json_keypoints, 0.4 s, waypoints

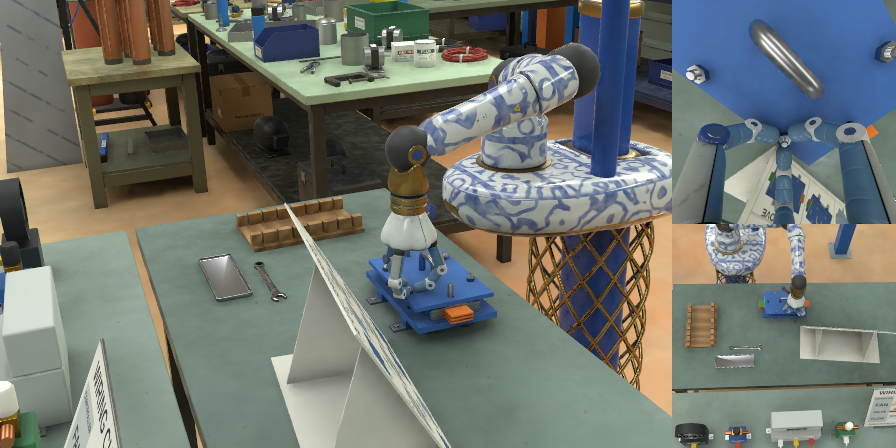R 461 347 62, 2 0 -100, -22 98 0, 15, tips 0 -15 132, 14 6 134, -14 8 133. Base. Camera 969 1516 703, -29 -88 -37, -94 33 -5
{"arm": {"points": [459.3, 346.1, 181.6, 465.1, 329.7, 61.6, 457.4, 363.5, 61.6], "thumb": [0.0, -14.7, 132.2], "index": [13.6, 6.0, 133.7], "middle": [-14.3, 8.2, 133.2]}, "base": [0.0, 0.0, 0.000]}

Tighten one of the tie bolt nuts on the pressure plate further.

{"arm": {"points": [457.7, 346.1, 184.7, 463.9, 327.8, 64.7, 455.5, 365.3, 64.7], "thumb": [0.0, -16.7, 132.2], "index": [15.6, 8.0, 132.7], "middle": [-15.3, 8.2, 132.2]}}
